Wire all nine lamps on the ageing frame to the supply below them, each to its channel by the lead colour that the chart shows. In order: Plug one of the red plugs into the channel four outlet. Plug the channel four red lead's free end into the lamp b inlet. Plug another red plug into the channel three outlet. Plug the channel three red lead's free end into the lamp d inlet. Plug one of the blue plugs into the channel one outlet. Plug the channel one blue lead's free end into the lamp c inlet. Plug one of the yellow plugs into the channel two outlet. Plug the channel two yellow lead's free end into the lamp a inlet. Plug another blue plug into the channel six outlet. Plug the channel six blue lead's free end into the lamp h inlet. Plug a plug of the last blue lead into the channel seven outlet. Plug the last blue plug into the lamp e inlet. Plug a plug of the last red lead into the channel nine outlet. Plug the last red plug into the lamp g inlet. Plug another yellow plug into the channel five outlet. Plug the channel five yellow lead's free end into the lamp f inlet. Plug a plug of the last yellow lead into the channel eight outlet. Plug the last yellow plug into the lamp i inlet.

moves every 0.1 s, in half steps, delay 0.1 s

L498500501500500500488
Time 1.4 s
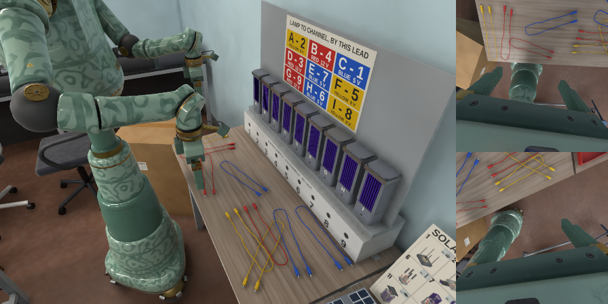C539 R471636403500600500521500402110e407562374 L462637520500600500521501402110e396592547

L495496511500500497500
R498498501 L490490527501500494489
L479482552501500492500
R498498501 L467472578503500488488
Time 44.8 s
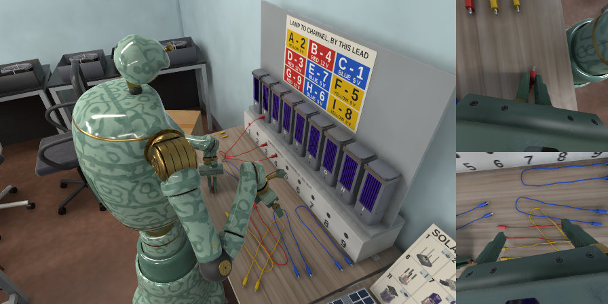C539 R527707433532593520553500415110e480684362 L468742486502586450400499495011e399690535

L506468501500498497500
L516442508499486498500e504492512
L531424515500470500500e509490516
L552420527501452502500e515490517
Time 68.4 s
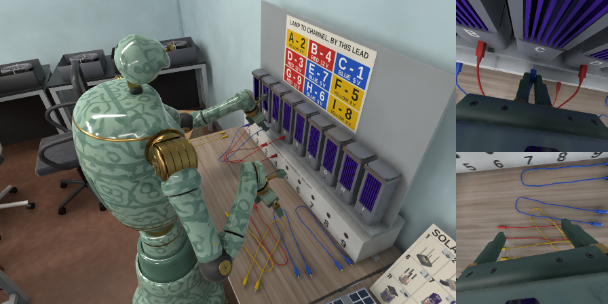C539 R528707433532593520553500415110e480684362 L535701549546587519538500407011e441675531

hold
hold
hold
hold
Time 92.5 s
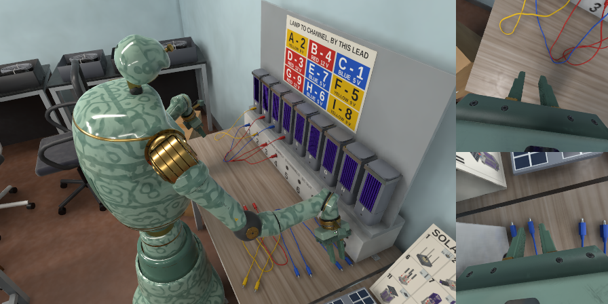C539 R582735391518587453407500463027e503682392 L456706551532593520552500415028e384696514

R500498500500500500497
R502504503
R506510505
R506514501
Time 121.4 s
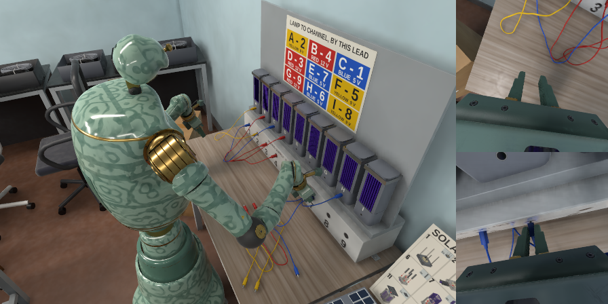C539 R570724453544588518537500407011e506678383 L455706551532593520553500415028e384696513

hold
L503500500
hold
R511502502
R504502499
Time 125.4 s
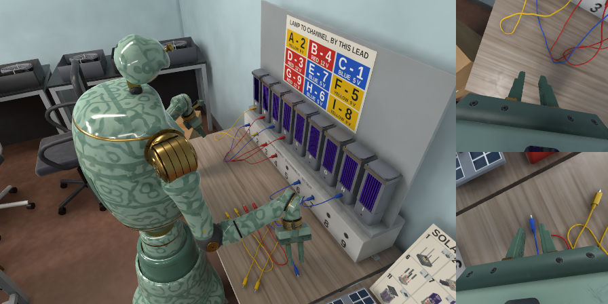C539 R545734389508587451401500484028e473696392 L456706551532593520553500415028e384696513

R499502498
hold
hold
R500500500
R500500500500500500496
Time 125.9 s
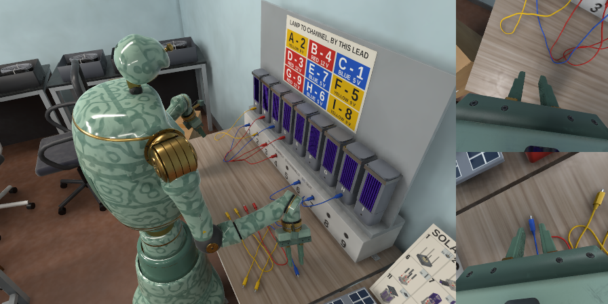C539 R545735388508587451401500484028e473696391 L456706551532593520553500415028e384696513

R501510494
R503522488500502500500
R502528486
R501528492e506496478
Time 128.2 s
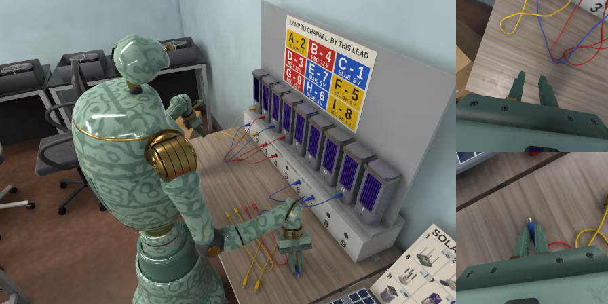C539 R546740386508587451401500484011e474695387 L456706551532593520553500415028e385696513

R500422537500482500500e496504532
R501412563500466500500
R502410585498454501500
R503414596498448501500
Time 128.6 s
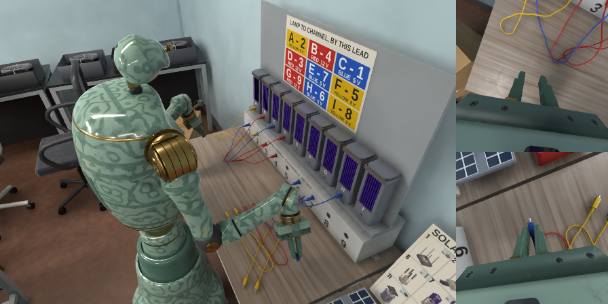C539 R546723396517587454406500466011e472696396 L456706551532593520553500415028e384696513

R502420605499446498500e498500568
R499440614500444500500e497498564
R497462623500444500500
R494482628500444500500
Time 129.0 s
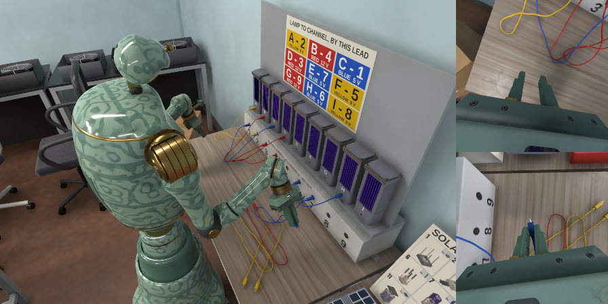C539 R546710416532587462424500435011e472696406 L456706551532593520553500415028e385696513

R486494631500444500500
R475498632502444499500e513496508
R466500631503444500500e516496505
R467498628503444500500e525492511
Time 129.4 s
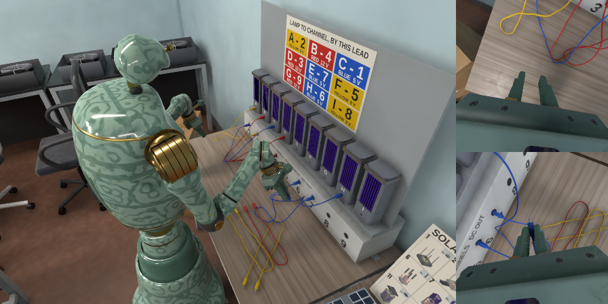C539 R543707443545586477456499410011e474695410 L456706551532593520553500415028e385696513

R475494626501444502500e537486517
R499488624501444502500e560476525
R523482624501444502500
R539478622503444500500
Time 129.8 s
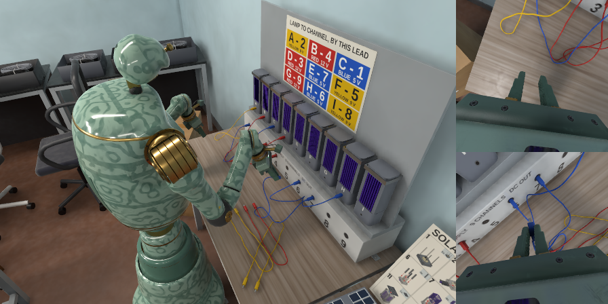C539 R539705474550586499500499400011e487690417 L456706551532593520553500415028e384696513

R549476615503448500500
R554480595503458500500
R554486572503472500500e563446526
R544490544503484500500
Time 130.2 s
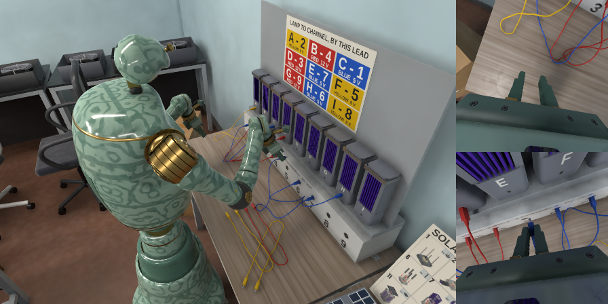C539 R548702494548587514531499405011e499681423 L456706551532593520553500415028e385696513

R532494521
R517498507
hold
R500498500
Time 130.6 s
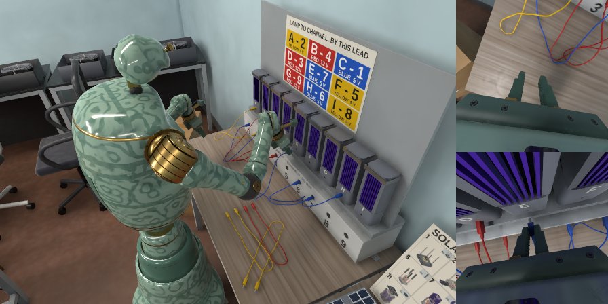C539 R556701501546587519538500407011e505675426 L456706551532593520553500415028e384696513

hold
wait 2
R504498502
R508496504500500503500
R511496505
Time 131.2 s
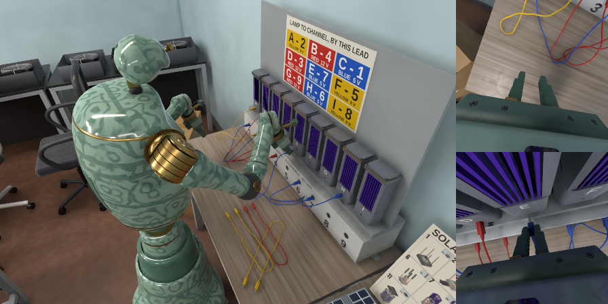C539 R556701501546587519538500407011e506674427 L456706551532593520553500415028e384696513

R514498505
R514498505
R512498503
R511498505
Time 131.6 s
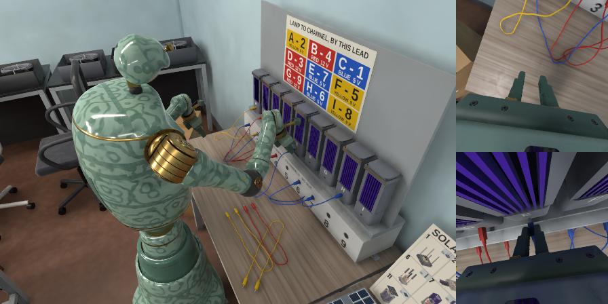C539 R559700502545587518538500407011e507672428 L456706551532593520553500415028e384696513

R515500507
R517500507
R519500506
R516500505
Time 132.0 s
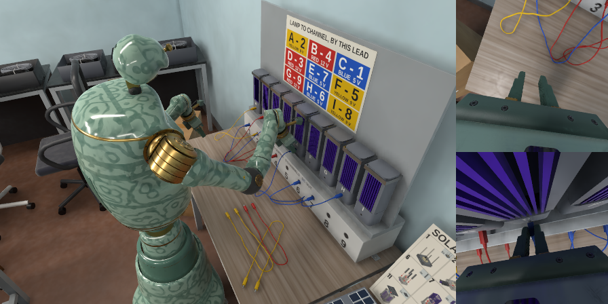C539 R560700503544588518538500407011e508671429 L455706550532593520553500415028e384696513

hold
hold
R503500500
R499500498
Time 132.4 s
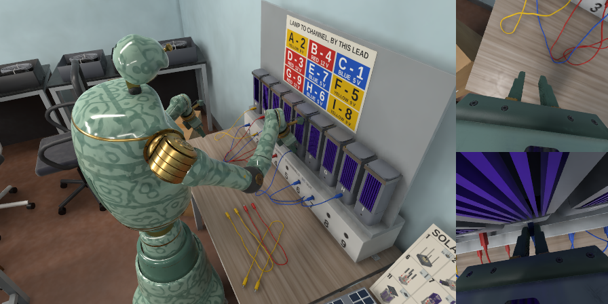C539 R561700503544588518538500407011e508670430 L455706551532593520553500415028e384696513

R496500498
hold
hold
R497500500498500501517
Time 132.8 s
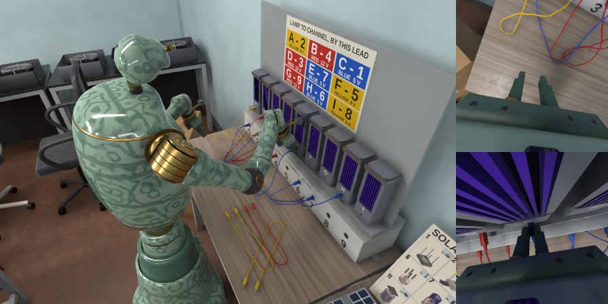C539 R561700503545587519538500407011e508671429 L456706551532593520553500415028e385696513

hold
hold
hold
R499498498
R489492495
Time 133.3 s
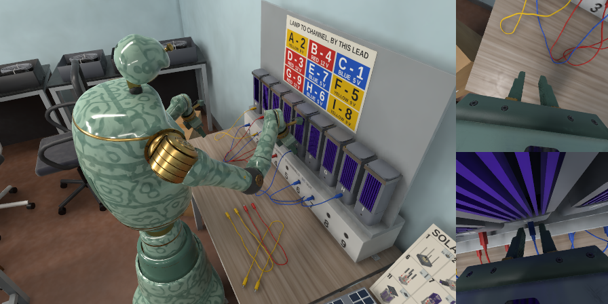C539 R560700503545588518538500407028e508671429 L456706551532593520553500415028e384696513

R476484490
R452478478502494499500
R430480464500484500500e476540460
R415496451500464500500e478546429
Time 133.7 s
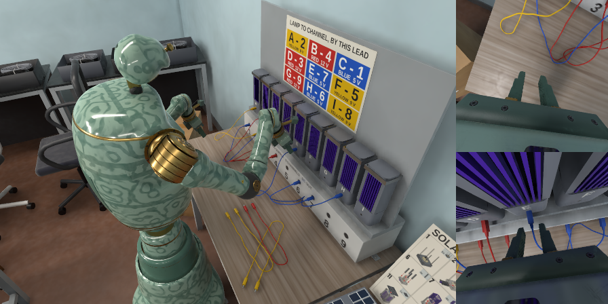C539 R553697500545587520541500409028e505675427 L456707551532593520553500415028e384696513

R409514440500444500500
R414532432500432500500
R424542429498426501500
R443544421498422501500
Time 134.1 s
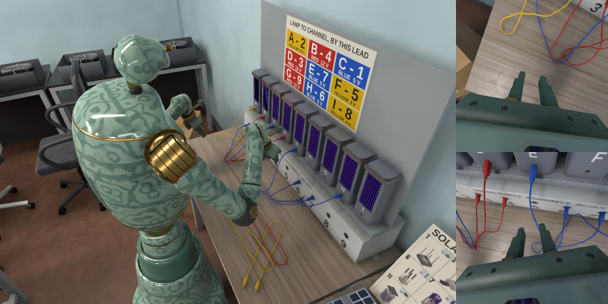C539 R535701487534587537574500433028e501684406 L456706551532593520553500415028e385696513

R458542414501422502500
R456544416501424502500
R450550420501424502500e487472393
R450568430501424502500e480478421
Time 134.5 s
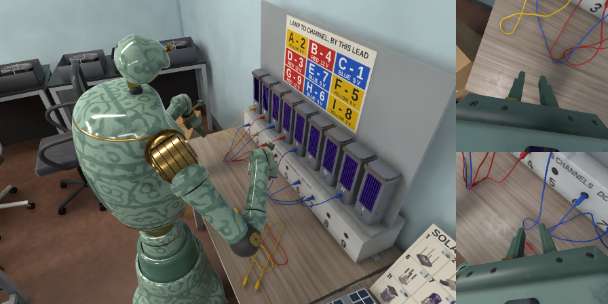C539 R523712467505587549600500491028e500679372 L456706551532593520553500415028e385696513

R455584444501428502500e478488449
R463588463500442500500e480502480
R472582481500460500500
R482560496500478500500
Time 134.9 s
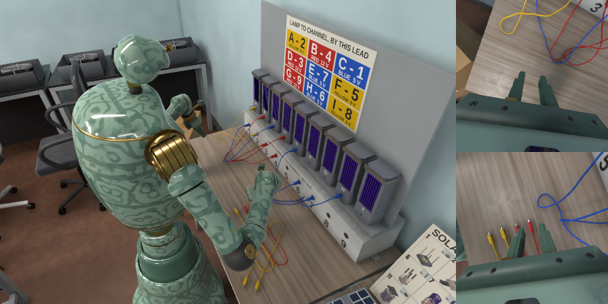C539 R515730459483587547594500533028e496679366 L456706551532593520553500415028e384696513

R491538504
R496518505
R498504501500500500500
hold
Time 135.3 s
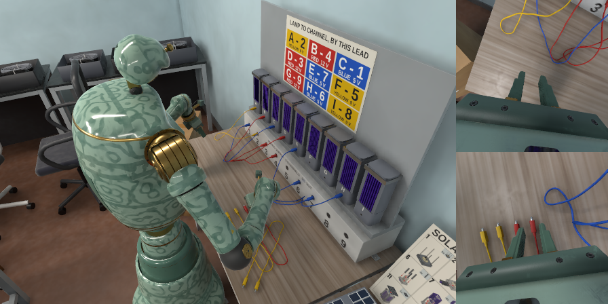C539 R514735459482587547593500537028e495681368 L456706551532593520553500415028e385696513

hold
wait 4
R501498502
hold
hold
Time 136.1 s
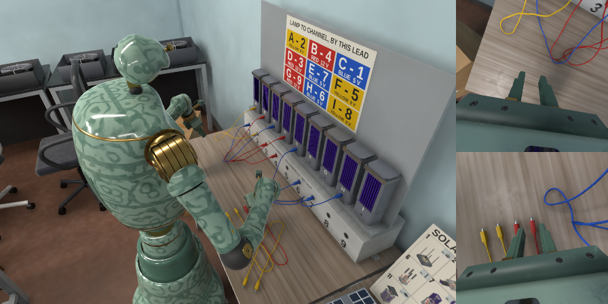C539 R514735460482587547593500537028e495681368 L456706551532593520553500415028e385696513

hold
R498506501500500500496
R500520503500502500500
R501528504
R499528506
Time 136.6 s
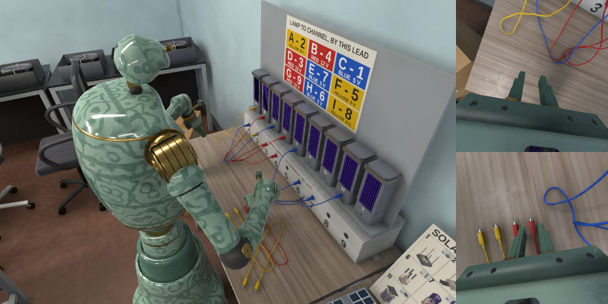C539 R514738460482587547593500536024e494682369 L456706551532593520553500415028e385696513

R498518504
R498502501
hold
R500504500
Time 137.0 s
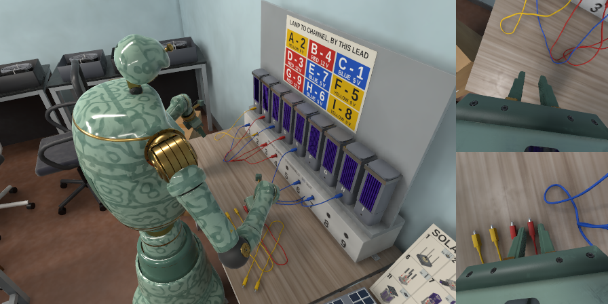C539 R514740461482586547593500536024e493683370 L456706551532593520553500415028e385696513

R500510500
R498510501
R500508500
hold
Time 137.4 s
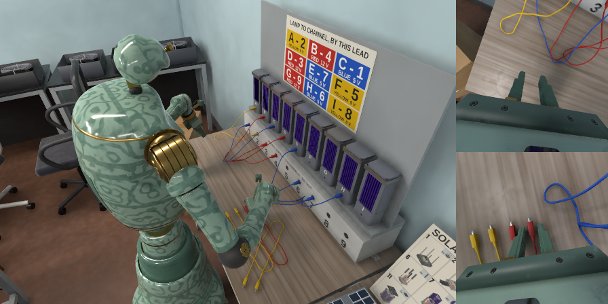C539 R514741461482586547593500536024e493683371 L456706551532593520553500415028e385696513

hold
hold
R500508500498500501485
hold
hold
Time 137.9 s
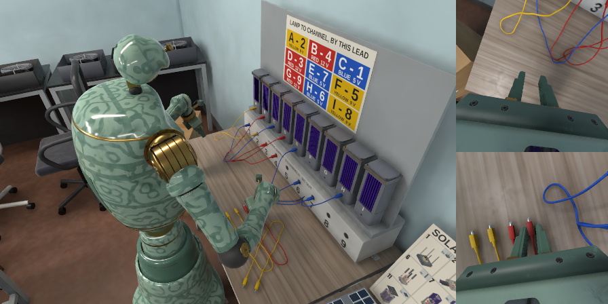C539 R515741461482586547593500536011e493683371 L456706551532593520553500415028e385696513

R494506499
R494506499500500500494
R494508499500500500494
R494508499498500501495
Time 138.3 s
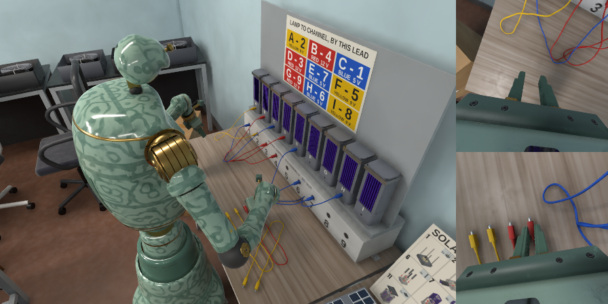C539 R515741461483586548593499536011e493683371 L456706551532593520553500415028e385696513

hold
hold
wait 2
R494490499
R498470497498502501500
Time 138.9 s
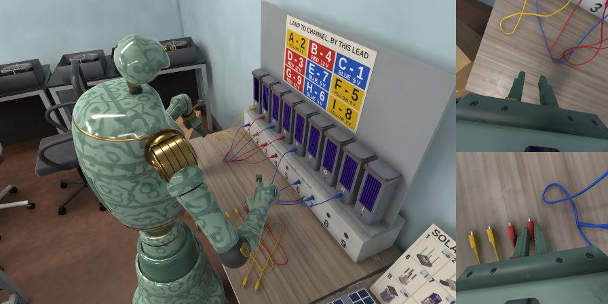C539 R515741461483586547593499536011e493683371 L456706551532593520553500415028e385696513

R513436488500512500500
R527410473500526500500
R544396456500542500500
R558396443501554502500e512446435
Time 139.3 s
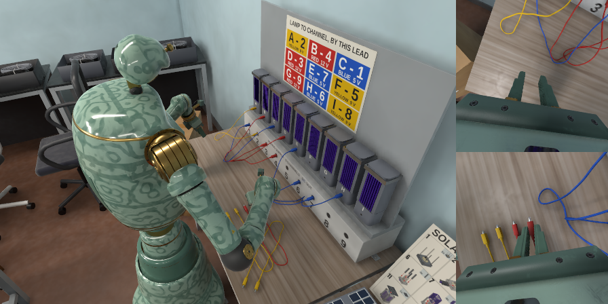C539 R518726457489587549598500522011e497675361 L456706551532593520553500415028e385696513

R570410432501560502500e505442435
R578430424500562500500e501440437
R587456412500564500500e494442440
R592482402500566500500e484450447
